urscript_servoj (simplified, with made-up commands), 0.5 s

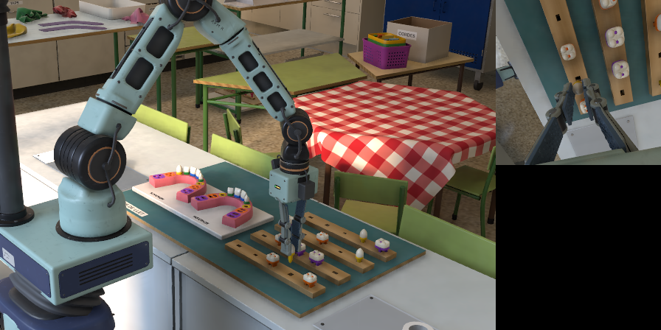R joints 0 33 -26 116 23 36 -128, 436 -162 102, 0 -1 -100, 100 -4 0, 16. Torso joints 332. Base. Camera -650 -1184 882, 63 68 -37, 74 -67 2
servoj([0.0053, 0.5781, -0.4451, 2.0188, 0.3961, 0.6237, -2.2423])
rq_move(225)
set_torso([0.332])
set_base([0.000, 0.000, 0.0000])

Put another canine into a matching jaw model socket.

servoj([-0.3058, 0.5052, -0.5454, 1.9960, 0.3624, 0.7400, -1.7773])
rq_move(235)
set_base([0.000, 0.000, 0.0001])
